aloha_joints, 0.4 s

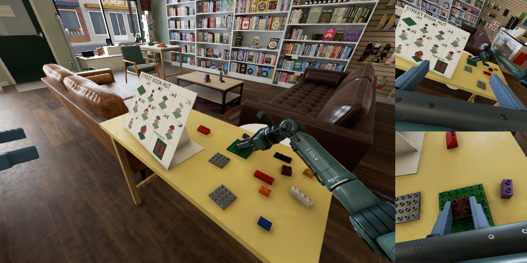R joints 52 27 -35 64 -107 63 -40, 670 -177 29, 47 57 -67, 77 -63 0, 31. L joints 8 33 57 142 -80 91 1, 325 306 288, 78 -60 -18, -59 -80 13, 110. Torso joints 265. Base. Camera 118 2 453, 84 2 -55, 3 -100 0
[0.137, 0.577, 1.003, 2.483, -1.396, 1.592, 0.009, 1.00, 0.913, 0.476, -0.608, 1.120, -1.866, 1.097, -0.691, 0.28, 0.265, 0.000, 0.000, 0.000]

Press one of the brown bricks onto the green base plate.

[0.137, 0.578, 1.001, 2.483, -1.398, 1.591, 0.009, 1.00, 0.909, 0.473, -0.611, 1.101, -1.862, 1.095, -0.704, 0.00, 0.265, 0.000, 0.000, 0.000]
